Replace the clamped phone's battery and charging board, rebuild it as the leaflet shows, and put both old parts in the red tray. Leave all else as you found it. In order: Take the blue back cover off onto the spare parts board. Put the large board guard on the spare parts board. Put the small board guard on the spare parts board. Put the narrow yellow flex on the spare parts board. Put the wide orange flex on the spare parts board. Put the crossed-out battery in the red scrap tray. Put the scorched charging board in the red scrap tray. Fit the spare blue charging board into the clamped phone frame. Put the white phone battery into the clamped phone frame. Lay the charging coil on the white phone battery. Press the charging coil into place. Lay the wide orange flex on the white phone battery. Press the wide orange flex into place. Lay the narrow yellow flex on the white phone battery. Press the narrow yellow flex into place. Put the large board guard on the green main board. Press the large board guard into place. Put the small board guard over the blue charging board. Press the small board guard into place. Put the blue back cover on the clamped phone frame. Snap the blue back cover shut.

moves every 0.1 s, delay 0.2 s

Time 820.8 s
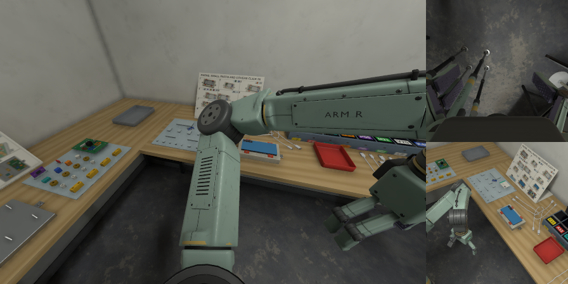C538 R568571281500600500599500514120e504548332

hold
B504501496
B513504487
B526507475
B539510463
B549512454
B555514447
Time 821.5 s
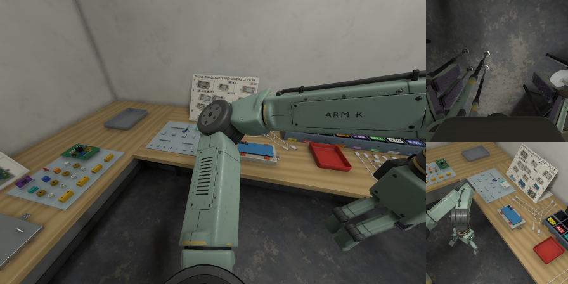C538 R568571281500600500599500514120e503548331

B559515443
B562515440
B561514442
B555513447
B546512455
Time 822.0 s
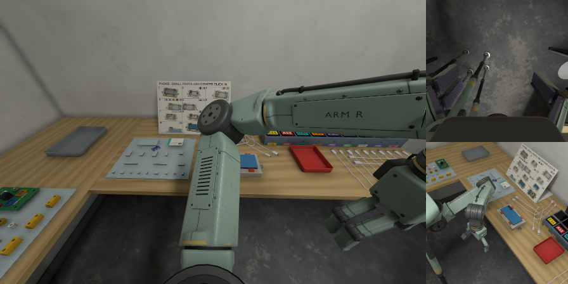C538 R568571281500600500599500514120e503548329

B537510464
B526507475
B512503488
hold
hold
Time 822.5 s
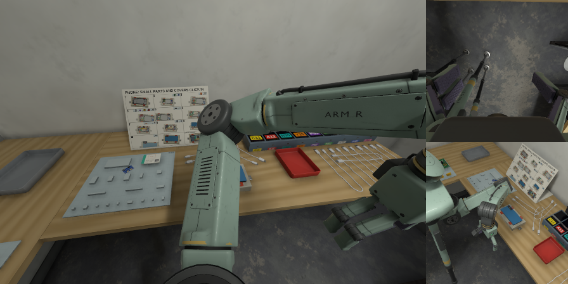C538 R568571281500600500599500514120e504547331

hold
hold
hold
hold
R496502505500497500471e487494499
R491505510500494500500e472487496
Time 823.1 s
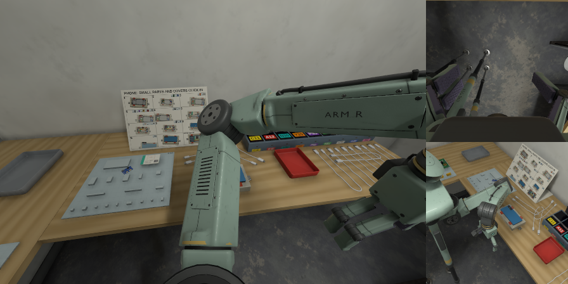C538 R568571281500600500599500514120e504548332

R485508516500490500500e458483493
R481510521500486500500e455490494
R479511526500483500500e458502497
R476513528500482500500
R475513529500482500500e457508494
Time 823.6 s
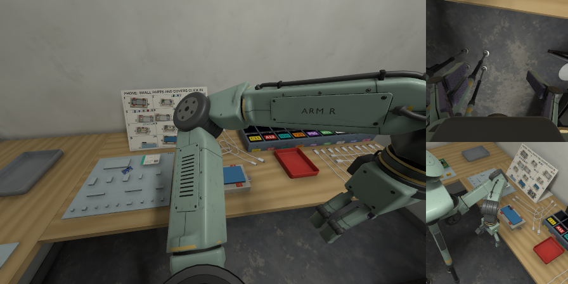C538 R563575287500600500596500528101e489543330

R475513529500481500500e453498486
R476513528500481500500e457497484
R476513527500482500500e463504487
R475513529500482501500
R475513529500482501500
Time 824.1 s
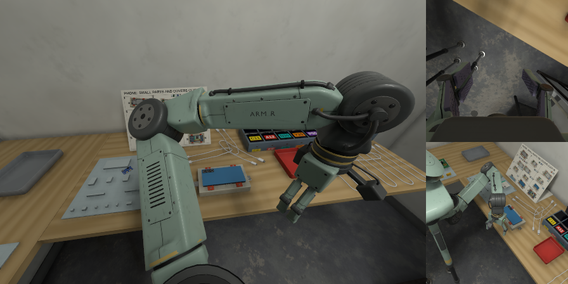C538 R548582304500600500578500562091e461546324

R475513529501481500500e469506484
R476513528501481500500e470493477
R476513528501481500500e473492477
R475513529500482500500e477500482
R475513529500482500500e480506486
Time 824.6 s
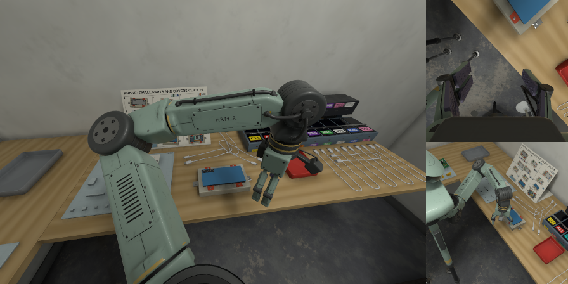C538 R535590320500600500552500585091e445546315

R476513528501482500500
R476513528501481500500
R476513528500481501500
R476513528500482501500
R476513528501482500500
